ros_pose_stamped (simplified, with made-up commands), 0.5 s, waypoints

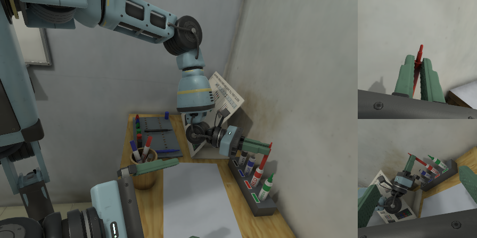R 420 332 244, 7 99 -10, 75 -12 -65, 110. L 374 683 183, 88 46 11, 47 -89 0, 10. Base. Camera 563 194 503, -68 55 -49, 58 81 11
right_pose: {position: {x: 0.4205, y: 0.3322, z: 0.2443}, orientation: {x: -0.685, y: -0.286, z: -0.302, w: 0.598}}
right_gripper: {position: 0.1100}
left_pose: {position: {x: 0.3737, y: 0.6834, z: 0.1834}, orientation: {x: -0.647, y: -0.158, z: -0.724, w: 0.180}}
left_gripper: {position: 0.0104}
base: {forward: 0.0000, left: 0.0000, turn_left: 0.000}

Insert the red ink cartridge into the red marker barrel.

right_pose: {position: {x: 0.4200, y: 0.3326, z: 0.2433}, orientation: {x: -0.685, y: -0.286, z: -0.302, w: 0.598}}
left_pose: {position: {x: 0.3737, y: 0.6834, z: 0.1234}, orientation: {x: -0.653, y: -0.160, z: -0.718, w: 0.179}}
left_gripper: {position: 0.0004}
base: {forward: 0.0001, left: -0.0002, turn_left: 0.000}
